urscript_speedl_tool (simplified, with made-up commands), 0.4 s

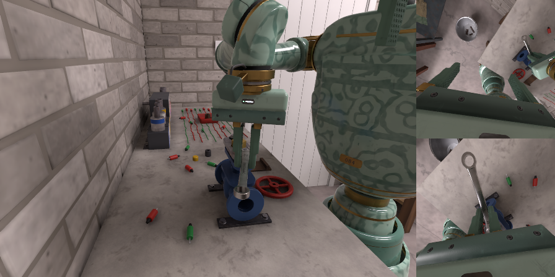R 65 168 342, 0 100 0, -97 0 24, 13. L 199 -22 173, 0 100 0, -48 0 87, 110. Base. Camera 334, 0 35 94, 100 0 0

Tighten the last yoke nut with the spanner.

right: speedl(in_tool([-0.003, 0.045, 0.000, -0.01, 0.00, 0.82]), a=5)
right: rq_move(255)
left: speedl(in_tool([0.000, 0.000, 0.000, 0.00, 0.00, 0.00]), a=5)
left: rq_move(0)
set_base([0.000, 0.000, 0.000])
